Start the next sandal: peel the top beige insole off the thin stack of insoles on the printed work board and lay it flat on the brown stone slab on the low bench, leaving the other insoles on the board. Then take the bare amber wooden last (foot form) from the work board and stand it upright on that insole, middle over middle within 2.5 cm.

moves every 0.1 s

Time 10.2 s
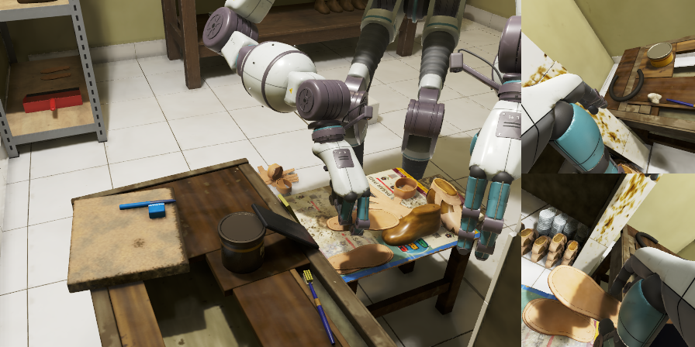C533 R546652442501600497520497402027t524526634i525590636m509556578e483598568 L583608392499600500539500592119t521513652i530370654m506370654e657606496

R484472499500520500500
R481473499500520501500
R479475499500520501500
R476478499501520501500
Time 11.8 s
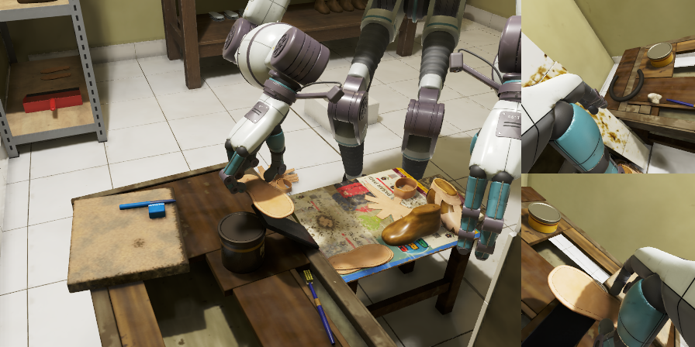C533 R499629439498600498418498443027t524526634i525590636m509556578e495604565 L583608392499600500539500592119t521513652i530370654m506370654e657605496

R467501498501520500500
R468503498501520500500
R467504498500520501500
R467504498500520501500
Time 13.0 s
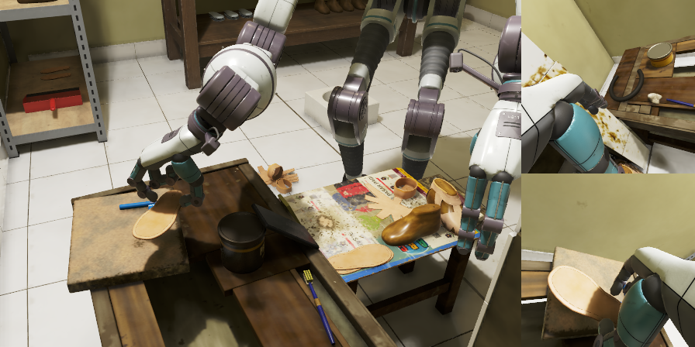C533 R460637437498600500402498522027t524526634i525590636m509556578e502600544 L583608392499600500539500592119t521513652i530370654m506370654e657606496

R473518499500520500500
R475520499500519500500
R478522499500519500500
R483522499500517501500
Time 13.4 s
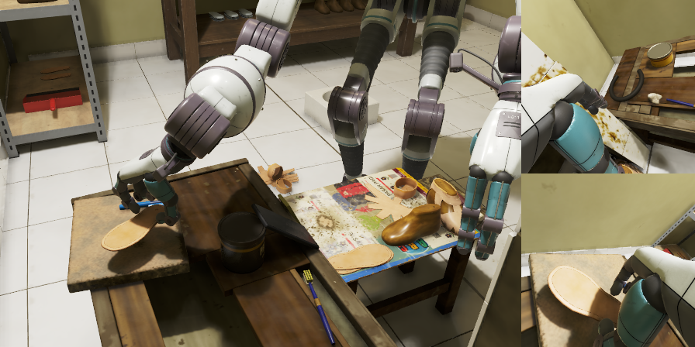C533 R449647436499600501414498551027t524526634i525590636m509556578e504595534 L583608392499600500539500592119t521513652i530370654m506370654e657606496

R488521498500514501500
R493520499500509501500
R495518499500505501500
R498512500500502500500
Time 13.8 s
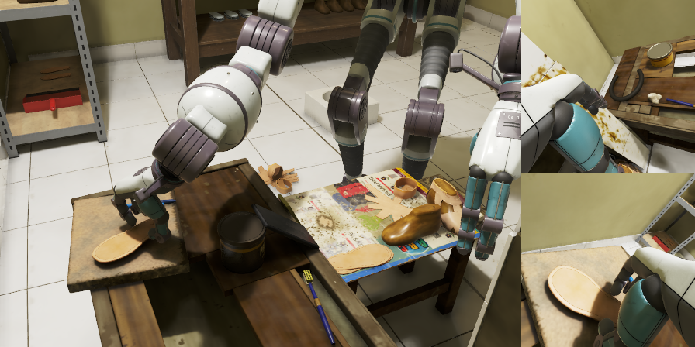C533 R446655436498600502421497561027t524526634i525590636m509556578e506591527 L583608392499600500539500592119t521513652i530370654m506370654e657606496

hold
hold
hold
hold
R500503500
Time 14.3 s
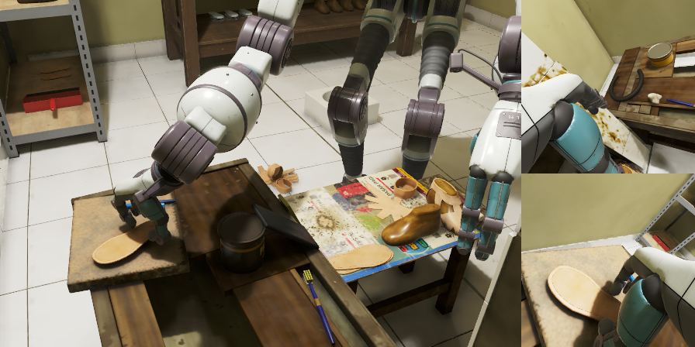C533 R446655436498600502421498561027t524526634i525590636m509556578e506591527 L583608392499600500539500592119t521513652i530370654m506370654e657606496

R500505500
R500506500
R500505500
R500505500
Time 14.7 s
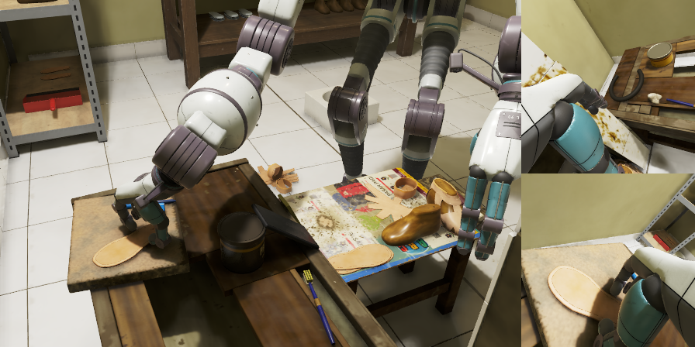C533 R446658436498600502421498561027t524526634i525590636m509556578e506591526 L583608392499600500539500592119t521513652i530370654m506370654e657606496

R500506500
R500506500
R500500500t500506498i501493498
hold
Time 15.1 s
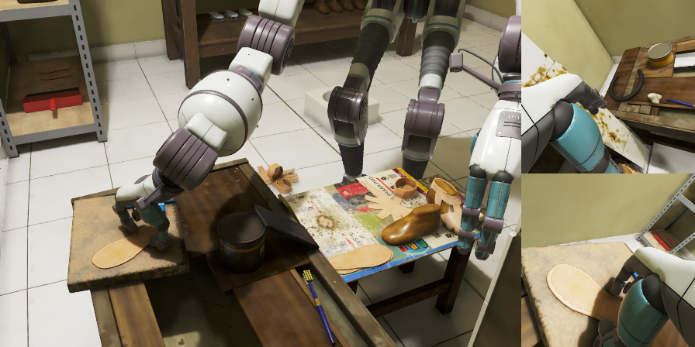C533 R446658436498600501421498561026t524526634i525590635m509556578e506591526 L583608392499600500539500592119t521513652i530370654m506370654e657606496

hold
hold
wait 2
R500499500i501494498
Rt500502499i500498499
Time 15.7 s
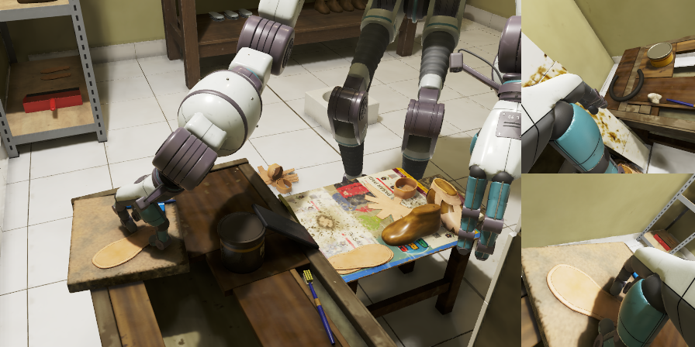C533 R446658436498600502421498561026t524526634i525590635m509556578e506591526 L583608392499600500539500592119t521513652i530370654m506370654e657606496

R500498500t500499500i500501500
R500497500
R500495500t500498500i500501500
R500492500t500497502i500503501m500499504
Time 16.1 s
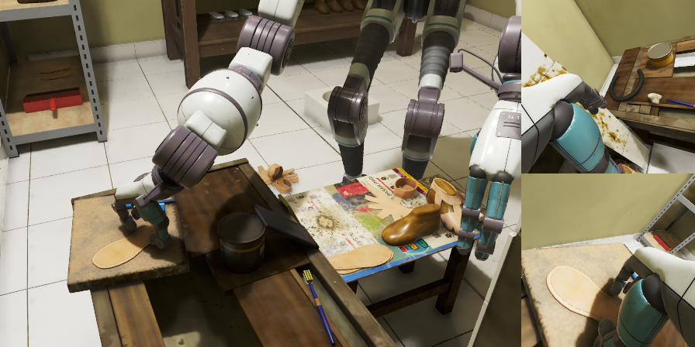C533 R446657436498600501421498561027t524525634i525590635m509556578e506591526 L583608392499600500539500592119t521513652i530370654m506370654e657606496

R500485500t500497503i499504503m500498508
R500479500i499503502m500499511
R500474500t500499501m500499509
R501474500m500501507
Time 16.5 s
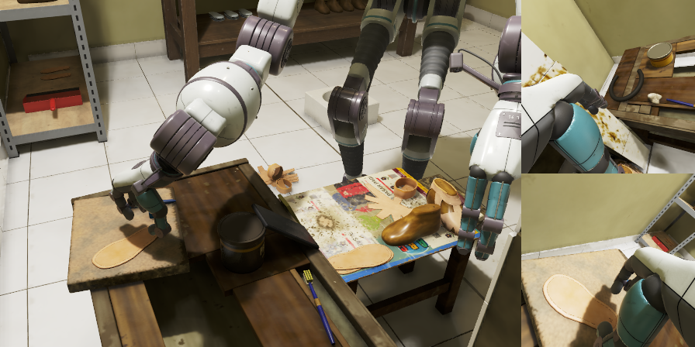C533 R446649436498600501421498561032t524522636i524594638m509554589e505591527 L583608392499600500539500592119t521513652i530370654m506370654e657606496

R500482500
hold
R500500500m500500501
hold
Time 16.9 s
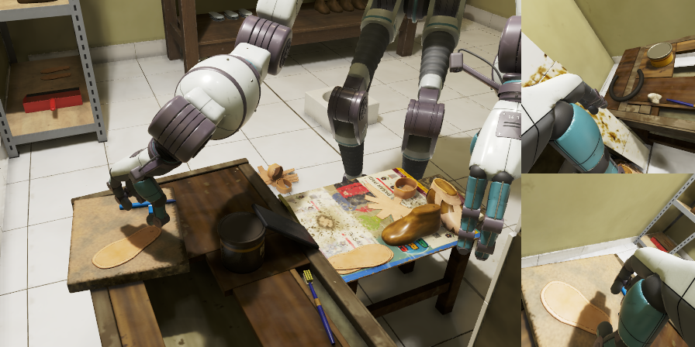C533 R446645436498600501421498561032t524522636i524594638m509555592e505591528 L583608392499600500539500592119t521513652i530370654m506370654e657606496

hold
Rt500497504i500504506m500500505
Rt500488513i501515514m499504524
Rt500476517i502528516m497529551
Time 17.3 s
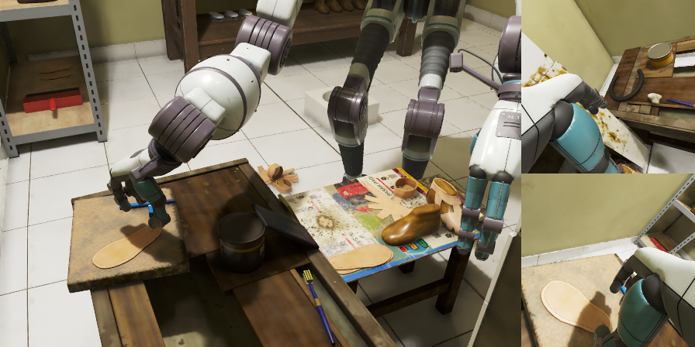C533 R446645436498600501421498561038t524518641i524600645m509554600e505591527 L583608392499600500539500592119t521513652i530370654m506370654e657606496

Rt498470512i504526510m497566555
Rt499476504i506515503m498564537
Rt498487499i504506500m500544512
Ri503504499m501522500
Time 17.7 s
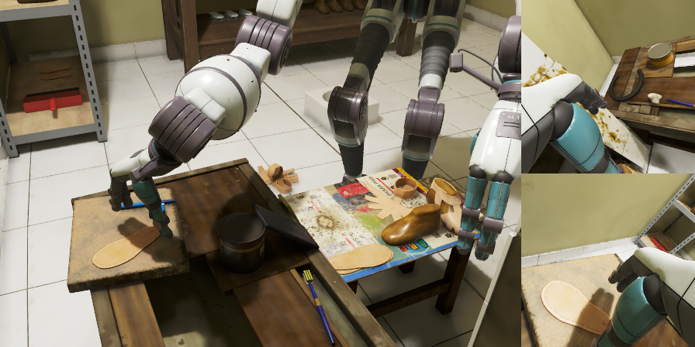C533 R446645436498600501421498561115t523488652i529626655m505619655e505591527 L583608392499600500539500592119t521513652i530370654m506370654e657606496

hold
hold
R507496503500496500500t500502501i500499500m500497500
R515492505500492500500t500505501i500497500m500492500
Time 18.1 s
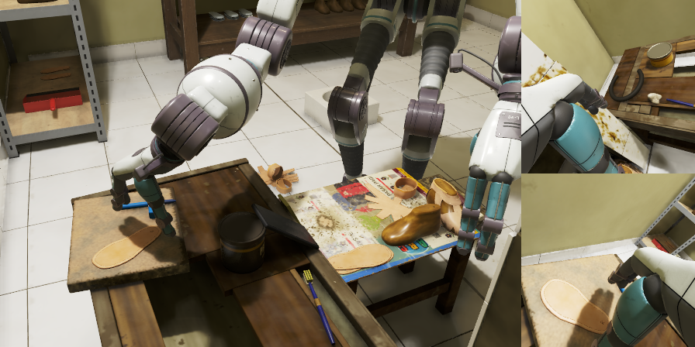C533 R447644436498600502420498560119t522487652i530625655m506629654e505592529 L583608392499600500539500592119t521513652i530370654m506370654e657606496

R523492510500487500500t500509501i500494500m500489500
R528494513500484500500t500511501i500494499m500489500
R533498516500482500500t499511500m500489500e502522539
R535499517500481500500i500495498m500489500e501520540
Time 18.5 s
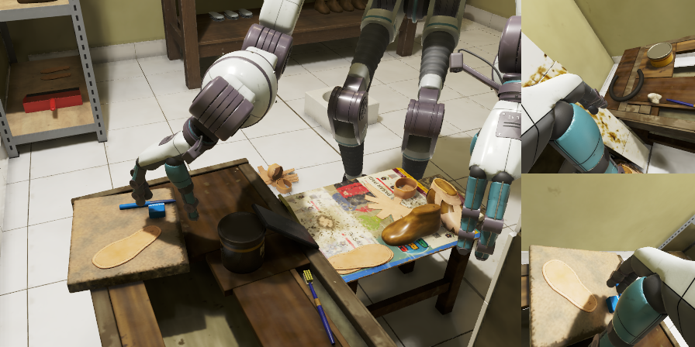C533 R460641442498600501408498538093t522501654i530616655m506614654e506600542 L583608392499600500539500592119t521513652i530370654m506370654e657606496

R536500518500481500500t500504498i500493499m500489500e501518540
R536500518500481499500t500505500i500491500m500495500e501516539
R537501517501481499500t500508500i500494500m500495500e500513537
R537502518501481499500t500506500i500494500
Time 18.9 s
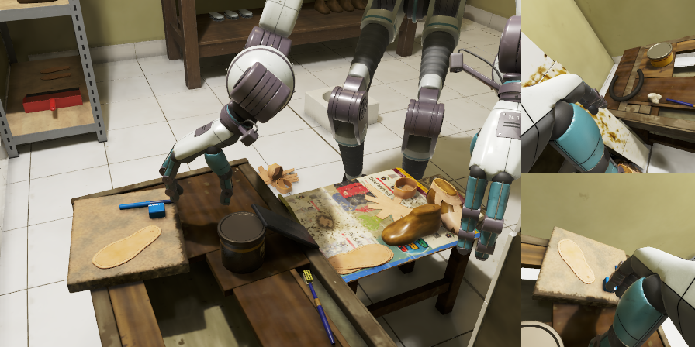C533 R473641449497600500401497515081t521506653i530607655m506606654e506607558 L583608392499600500539500592119t521513652i530370654m506370654e657606496

R537502517500480499500t500504500i500495500
R537502516500480499500t500504500
R537502515500481499500m500499500
R537503514500481499500t500506500i500497500m500497500e495504529
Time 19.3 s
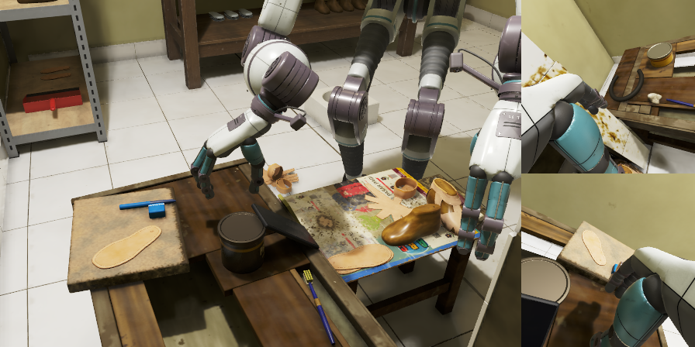C533 R490642457498600500402498483071t521512653i530603655m506604654e506611572 L583608392499600500539500592119t521513652i530370654m506370654e657606496

R538503514500481499500t500502500i500501500m500499500e494502528
R538503514501481500500i500501500e494501526
R538503512500481500500e495500523
R538504511500481499500
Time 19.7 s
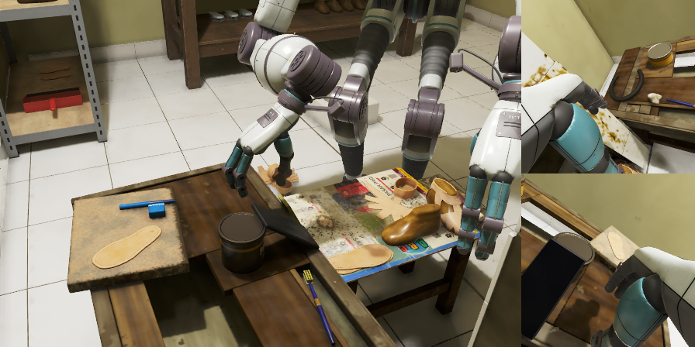C533 R506643462497600500410497456069t521513653i530603655m506603654e503611583 L583608392499600500539500592119t521513652i530370654m506370654e657606496

R538504510500480499500
R539504509500480499500
R539504508500481499500e493498513
R539504507501481499500e493497510
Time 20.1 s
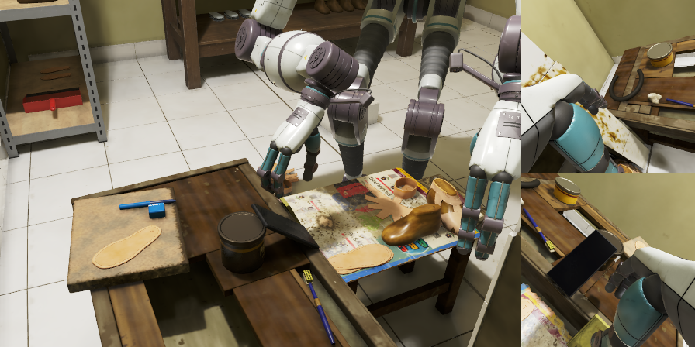C533 R523645466498600499426498433069t521513653i530603655m506603654e501611590 L583608392499600500539500592119t521513652i530370654m506370654e657606496

R539504506500481499500e493497507
R539504505500481499500
R540505504500480499500
R539505503500480499500
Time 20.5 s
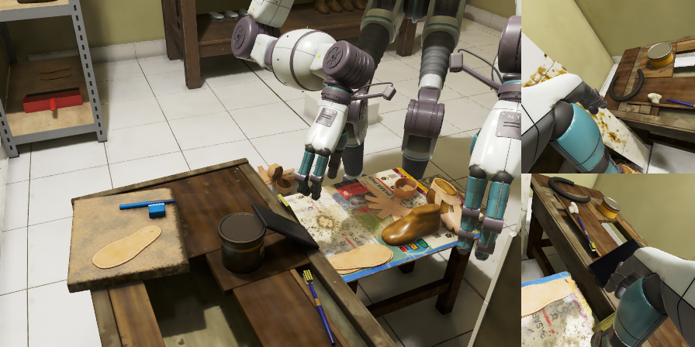C533 R539647469498600500448499415069t521513653i530603655m506603654e499610592 L583608392499600500539500592119t521513652i530370654m506370654e657606496

R539505502500481499500
R539505501500481499500e495497494
R540505500500481499500e495497491
R539506500500480499500e496498489
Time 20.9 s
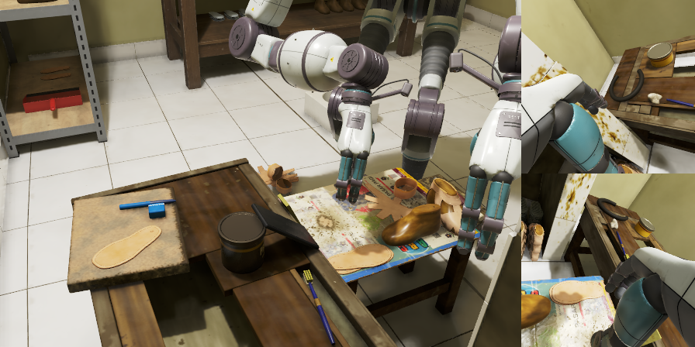C533 R556649470499600500473499404069t521513653i530603655m506603654e498609590 L583608392499600500539500592119t521513652i530370654m506370654e657605496

R540506499500480499500e498499488
R539506499500481499500e499499485
R539507499501481499500e500498483
R539508498501481500500e500498482
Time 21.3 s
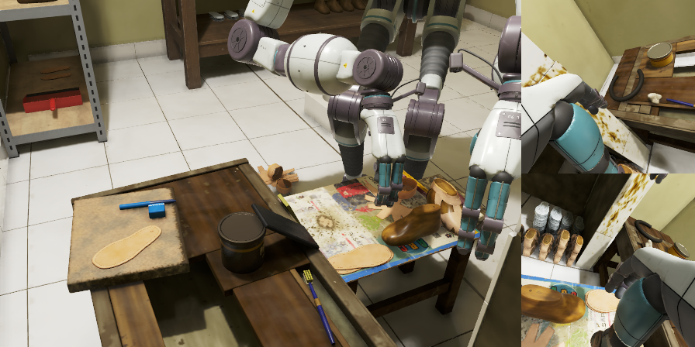C533 R572651470499600500501500400069t521513653i530603655m506603654e498609585 L583608392499600500539500592119t521513652i530370654m506370654e657606496

R539508497500480499500e501498480
R538508497500481499500e502499480
R534509498500483499500e502499481
R529509498500485499500
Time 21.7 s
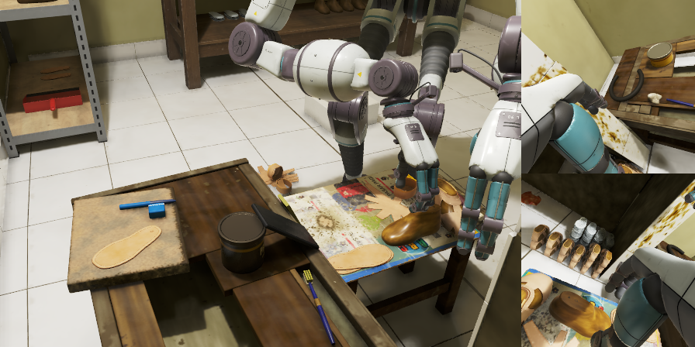C533 R588655470499600500527500404069t521513653i530603655m506603654e499609576 L583608392499600500539500592119t521513652i530370654m506370654e657606496

R523511500500490499500
R518511500500494499500
R511508500
hold
